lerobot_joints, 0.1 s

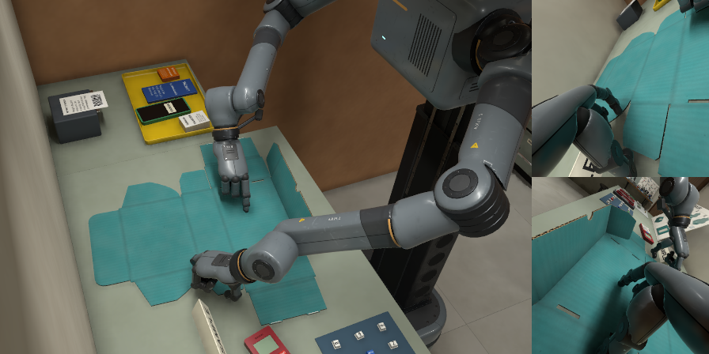R joints 25 46 -53 105 67 -50 -33, 473 -72 15, 1 2 -100, 20 98 2, 68, tips 17 -12 121, 28 100 125, 6 43 75, -13 40 67. L joints 55 53 -90 84 65 -10 4, 623 158 10, 15 -4 -99, -62 77 -12, 36, tips 17 -10 113, 27 -82 114, 6 -44 75, -13 -40 66. Torso joints 779. Base. Camera 837 774 979, -33 -63 -70, -91 42 5
{"right_j1.pos": 25.0, "right_j2.pos": 45.6, "right_j3.pos": -52.5, "right_j4.pos": 105.1, "right_j5.pos": 67.1, "right_j6.pos": -49.6, "right_j7.pos": -33.5, "right_grip.pos": 70, "right_thumb_x.pos": 17.0, "right_thumb_y.pos": -12.5, "right_thumb_z.pos": 121.2, "right_index_x.pos": 28.4, "right_index_y.pos": 99.8, "right_index_z.pos": 125.0, "right_middle_x.pos": 5.6, "right_middle_y.pos": 43.4, "right_middle_z.pos": 75.5, "right_ring_x.pos": -13.1, "right_ring_y.pos": 40.0, "right_ring_z.pos": 66.9, "left_j1.pos": 55.2, "left_j2.pos": 53.1, "left_j3.pos": -90.2, "left_j4.pos": 84.3, "left_j5.pos": 65.3, "left_j6.pos": -10.2, "left_j7.pos": 4.1, "left_grip.pos": 38, "left_thumb_x.pos": 16.7, "left_thumb_y.pos": -10.3, "left_thumb_z.pos": 112.7, "left_index_x.pos": 27.0, "left_index_y.pos": -81.8, "left_index_z.pos": 114.4, "left_middle_x.pos": 5.6, "left_middle_y.pos": -43.9, "left_middle_z.pos": 74.8, "left_ring_x.pos": -13.1, "left_ring_y.pos": -40.2, "left_ring_z.pos": 66.5, "t1.pos": 779.4, "forward.pos": 0.0, "left.pos": 0.0, "turn_left.pos": 0.0}

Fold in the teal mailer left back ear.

{"right_j1.pos": 24.8, "right_j2.pos": 44.7, "right_j3.pos": -53.6, "right_j4.pos": 103.2, "right_j5.pos": 66.2, "right_j6.pos": -49.3, "right_j7.pos": -33.7, "right_grip.pos": 55, "right_thumb_x.pos": 19.3, "right_thumb_y.pos": -7.8, "right_thumb_z.pos": 122.1, "right_index_x.pos": 27.8, "right_index_y.pos": 89.6, "right_index_z.pos": 126.8, "right_middle_x.pos": 5.6, "right_middle_y.pos": 42.7, "right_middle_z.pos": 76.0, "right_ring_x.pos": -12.9, "right_ring_y.pos": 40.2, "right_ring_z.pos": 67.6, "left_j1.pos": 55.0, "left_j2.pos": 52.0, "left_j3.pos": -90.0, "left_j4.pos": 83.2, "left_j5.pos": 65.1, "left_j6.pos": -10.4, "left_j7.pos": 4.2, "left_grip.pos": 37, "left_thumb_x.pos": 17.4, "left_thumb_y.pos": -10.3, "left_thumb_z.pos": 113.2, "left_index_x.pos": 27.5, "left_index_y.pos": -81.9, "left_index_z.pos": 114.5, "left_middle_x.pos": 5.6, "left_middle_y.pos": -43.9, "left_middle_z.pos": 75.3, "left_ring_x.pos": -13.2, "left_ring_y.pos": -40.2, "left_ring_z.pos": 66.6, "t1.pos": 778.2, "forward.pos": 0.0, "left.pos": 0.0, "turn_left.pos": 0.0}
